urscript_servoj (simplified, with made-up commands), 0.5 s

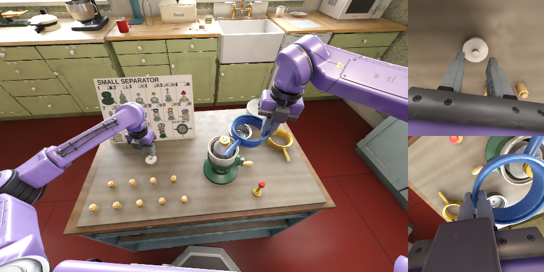R joints 125 46 73 106 80 111 31, 464 -165 283, 1 2 -100, 17 98 3, 10. L joints 62 56 115 103 -66 -116 -105, 503 266 79, 0 0 -100, -11 -99 0, 36. Torso joints 659. Base. Camera 128 5 642, 65 4 -76, 6 -100 0
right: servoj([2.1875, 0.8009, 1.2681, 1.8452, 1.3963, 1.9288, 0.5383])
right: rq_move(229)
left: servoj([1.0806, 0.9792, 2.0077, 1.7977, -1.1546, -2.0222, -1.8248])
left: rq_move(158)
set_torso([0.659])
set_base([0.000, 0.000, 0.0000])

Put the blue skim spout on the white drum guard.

right: servoj([2.1157, 0.6377, 1.3758, 1.8698, 1.4091, 1.8773, 1.4508])
right: rq_move(255)
left: servoj([1.0795, 0.9783, 2.0033, 1.7928, -1.1617, -2.0209, -1.8291])
set_base([0.000, 0.000, 0.0003])
